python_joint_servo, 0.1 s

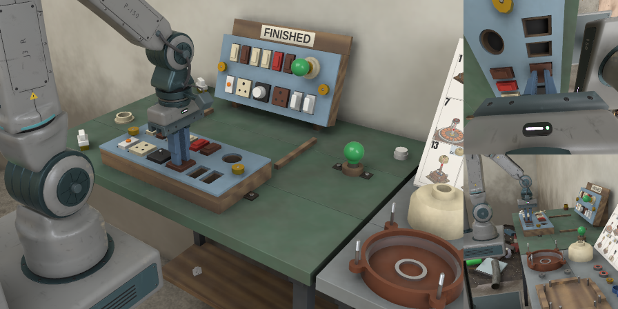R joints -5 -6 -12 142 -2 44 84, 325 -37 64, 0 0 -100, -100 0 0, 14. Torso joints 398. Camera -324 -735 565, 67 58 -47, 64 -77 -4
arm.servo_j([-0.089, -0.110, -0.215, 2.474, -0.033, 0.775, 1.467])
arm.gripper.move(0.014)
torso.move(0.398)

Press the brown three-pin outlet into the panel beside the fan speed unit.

arm.servo_j([-0.089, -0.114, -0.212, 2.471, -0.034, 0.784, 1.470])
torso.move(0.397)
